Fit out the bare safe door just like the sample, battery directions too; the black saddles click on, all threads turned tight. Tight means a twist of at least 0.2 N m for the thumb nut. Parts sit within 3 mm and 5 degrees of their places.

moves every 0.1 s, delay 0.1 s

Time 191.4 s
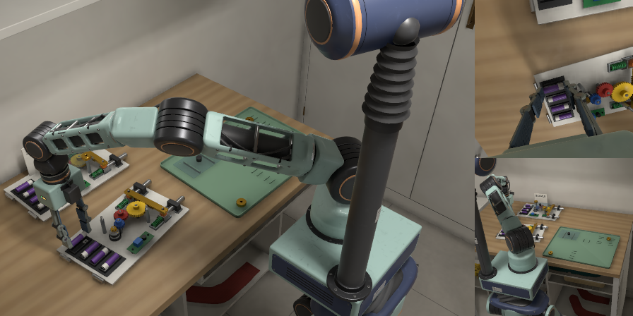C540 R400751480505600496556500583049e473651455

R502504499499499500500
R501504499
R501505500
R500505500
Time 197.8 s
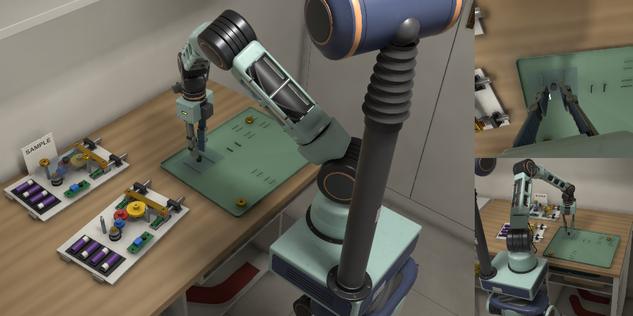C540 R470752563499600499555501584027e494629498

R500510499
R500509500
R500506500
R500503500
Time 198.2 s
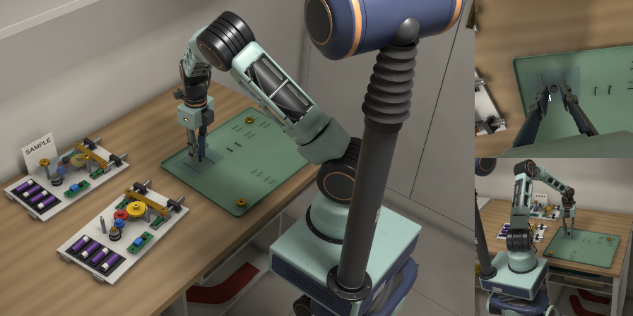C540 R470756563499600500555501584027e493630499

R500501500
hold
hold
R500500500500501500482
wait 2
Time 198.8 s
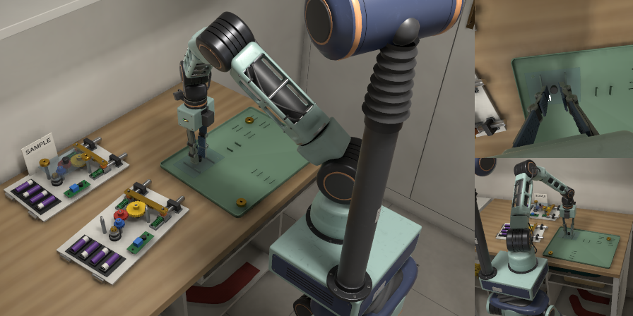C540 R470756563499600500555501583020e493630499

hold
hold
hold
R500498499
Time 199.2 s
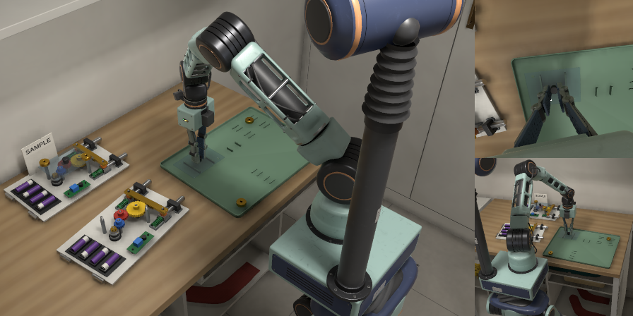C540 R470756563499600500555501583016e493630499

R499490498
R495482493500499500500
R485476477500498500500
R475475462500498500500e500484467
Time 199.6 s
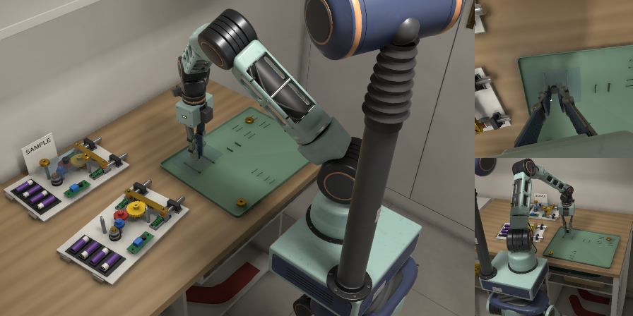C540 R467749558498600500554501584016e495626494

R471480455500497499500e498488464
R469486453499497499500e499491467
R469488453499497500500e500492470
R468489452500497500500e500493471
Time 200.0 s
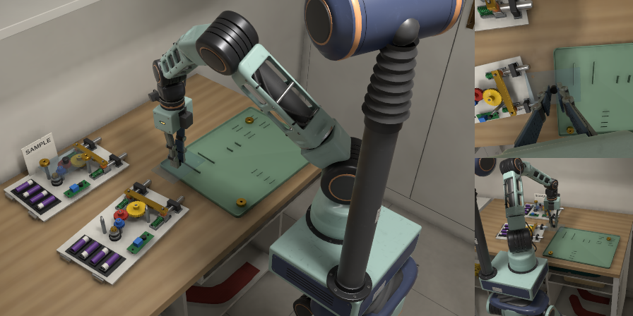C540 R454742538499600500550501586016e495621478

R468490452500497500500e500495472
R469490453500497500500e500497473
R469489453499497501500e500499475
R468490452499497501500
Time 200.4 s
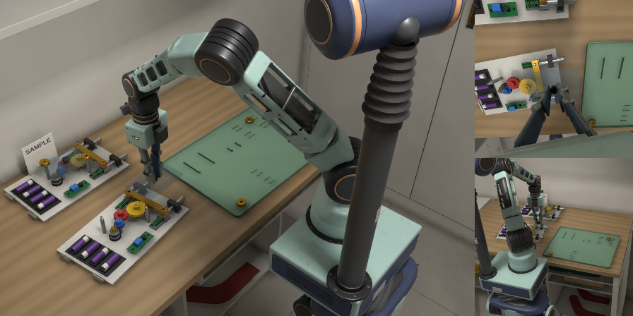C540 R440737516499600500546500589016e495620466

R468495452500497500500
R471500456500497500500
R479507469
R489511483499499501500
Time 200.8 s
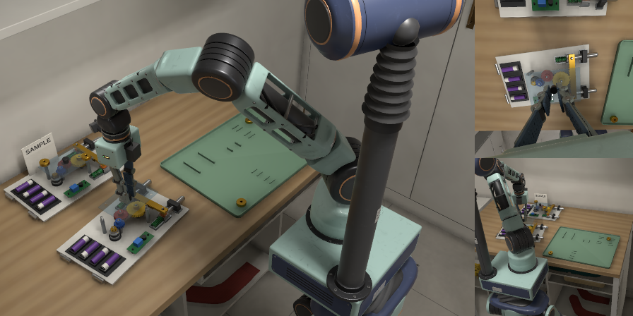C540 R428737497500600500543500590016e493622457

R496508494499499501500
R499503499
hold
hold
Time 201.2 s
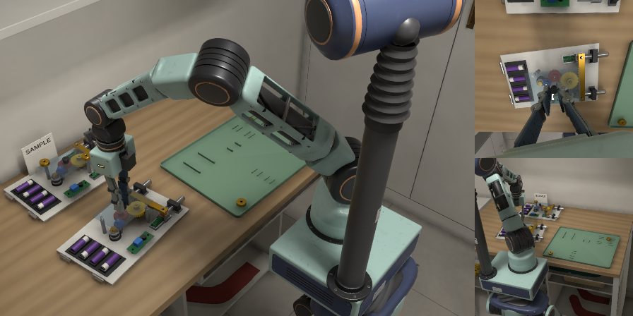C540 R427739496499600499542501591016e492623457

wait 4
R500502500
R500503501
R500504501
R500504501
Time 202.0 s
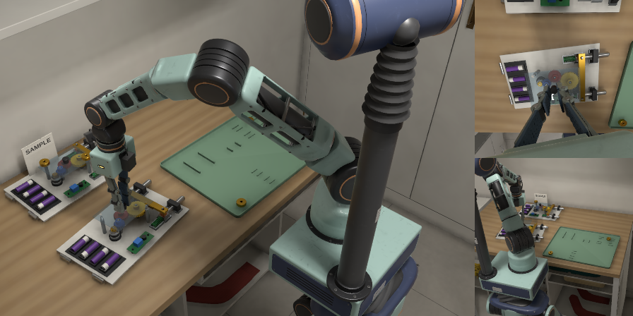C540 R427740496499600499542501591016e491624458

R500504500
R500504500
R501505500
R501505500
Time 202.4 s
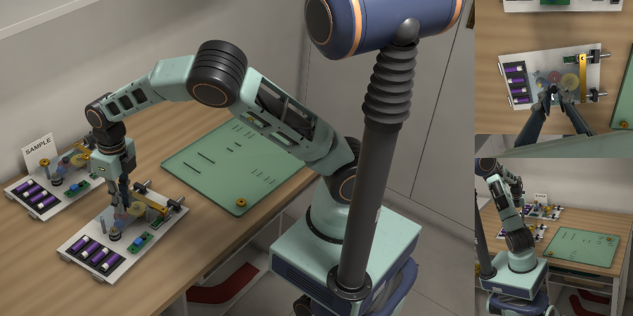C540 R427742496499600499542501591016e490624458

R500504500
R500504500
R500504500
R500504500
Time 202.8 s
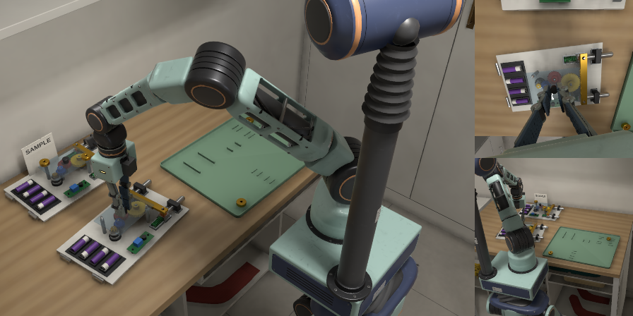C540 R427744496499600499542501591016e490625458

hold
hold
R500502500500500499521
hold
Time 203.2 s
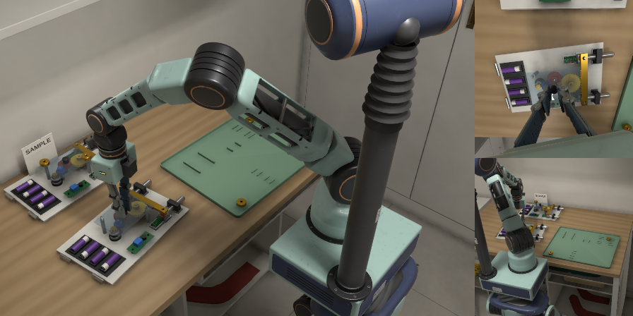C540 R427744496499600499542501591016e489626458

hold
hold
hold
hold
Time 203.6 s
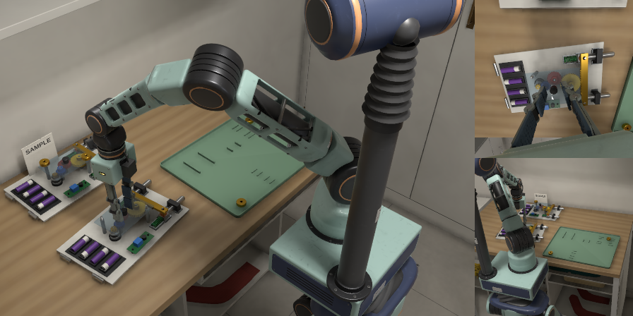C540 R427745496500600499542501591037e489626458

R500498500
R500489501
R503481505500499500500e508492499
R514479520500494500500e512487507
R526483536500489500500e514484519
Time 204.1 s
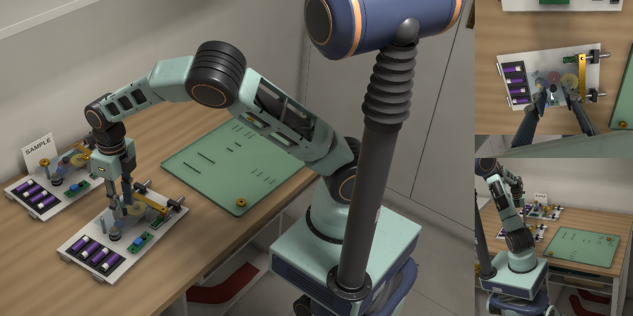C540 R428739498500600500540500592037e492622459

R533491548499485500500e513486527
R535500551499483500500
R536505551500483500500
R535505551500484499500
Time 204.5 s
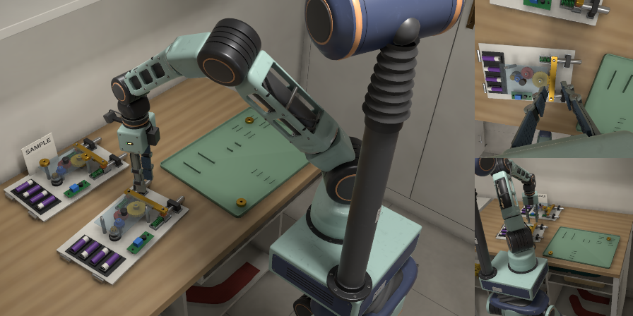C540 R442737519499600499518501598037e497618472

R536505552500483499500
R536506553500483500500e507501531
R535505550500484500500
R536505550501484500500
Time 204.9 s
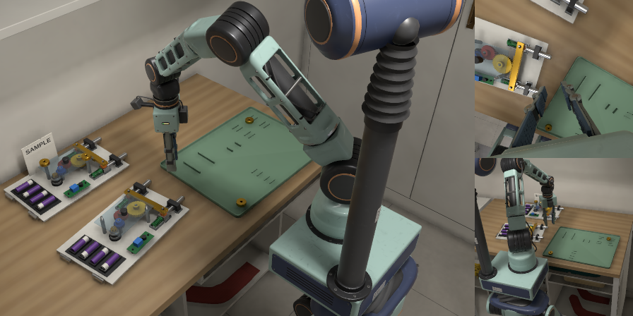C540 R458739543499600498493501600037e501618487

R536506551501483500500
R536506553501483500500
R535505551500483500500e509511534
R536505552500483500500
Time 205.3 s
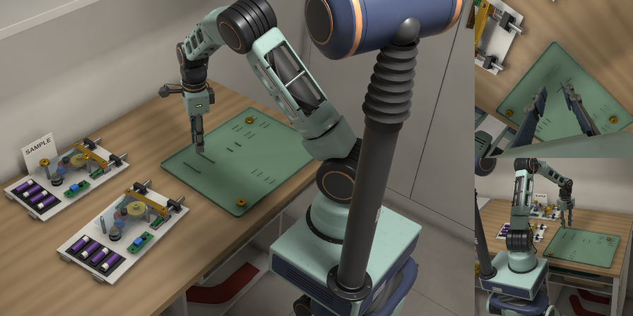C540 R474741566499600499468501595037e505622503

R535506551500483500500
R535506552501484500500
R535505551501484500500
R536506551501483500500
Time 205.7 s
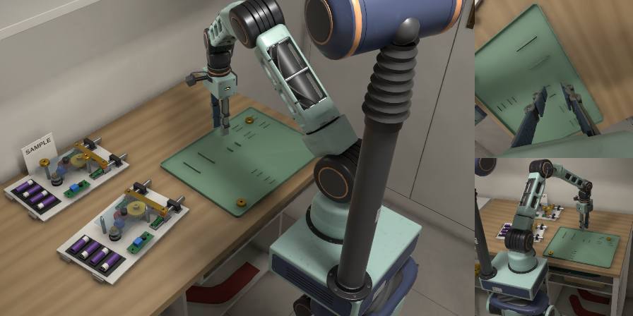C540 R489744589500600499445501583037e512629520

R535507551500483500500e518526535
R533508548500485500500e517528533
R525510537501488501500e515523525
R517510524501492501500e511517517
